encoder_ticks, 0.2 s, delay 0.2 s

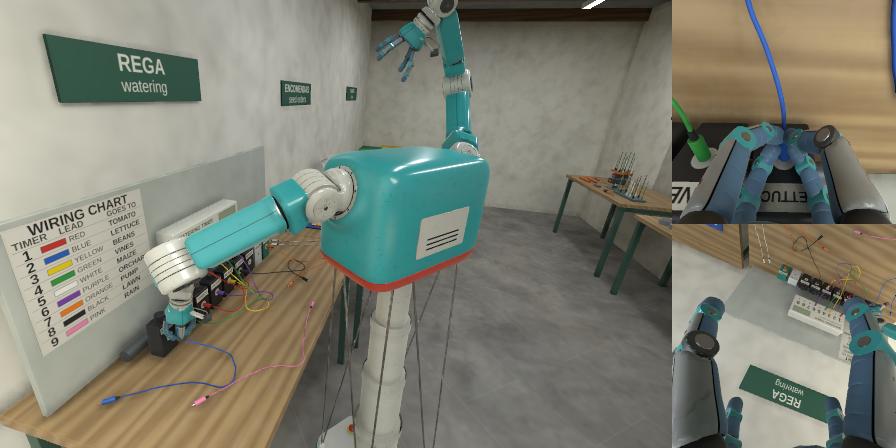R joints 132 64 -41 90 114 -116 -26, 285 -184 876, 57 28 -77, -26 95 15, 126, tips 0 -73 123, 72 0 123, 0 72 123, -72 0 123. L joints 14 69 -48 87 56 -52 20, 363 536 68, 16 12 -98, -98 11 -15, 7, tips 0 7 120, 8 0 121, 0 -13 124, -13 0 124. Torso joints 666. Base. Camera -561 677 777, 73 -58 -36, -60 -80 5
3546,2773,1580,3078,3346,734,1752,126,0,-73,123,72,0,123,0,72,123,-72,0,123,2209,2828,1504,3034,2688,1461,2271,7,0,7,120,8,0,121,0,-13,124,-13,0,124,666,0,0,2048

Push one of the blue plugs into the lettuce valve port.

3545,2771,1578,3076,3343,734,1751,126,0,-73,123,72,0,123,0,72,123,-72,0,123,2223,2821,1504,3006,2699,1462,2250,0,0,-11,108,-20,0,98,0,22,96,22,0,96,666,0,0,2048
